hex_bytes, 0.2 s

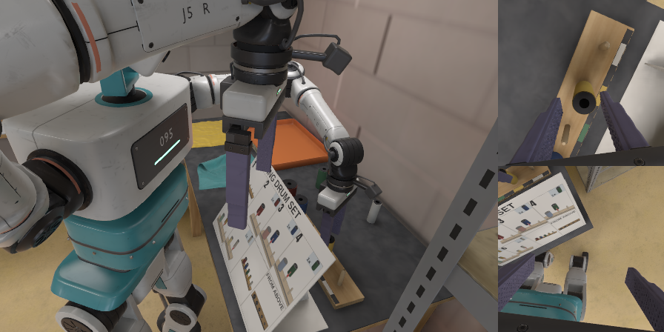R 18 276 358, 0 100 0, -29 0 -96, 128. L 249 604 586, 4 100 -4, -65 0 -76, 54. Base. Camera 714, 3 55 83, 100 -5 0

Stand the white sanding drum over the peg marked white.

80080080080080080000083C67475F83686B714809800800800
